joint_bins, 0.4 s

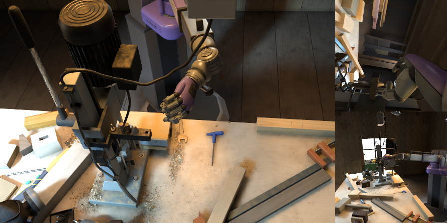R joints 27 99 166 -74 -51 10, 659 -505 383, -32 -87 -37, 85 -43 30, 13, tips 17 25 104, 17 71 105, 6 36 87, -8 31 78, -18 32 70. Torso joints 686. Camera 1225 -795 1174, -56 31 -77, 59 80 -10

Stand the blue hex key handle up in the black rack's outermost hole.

121 127 122 146 106 173 36 128 128 128 128 128 128 128 128 128 128 128 128 128 128 128 128
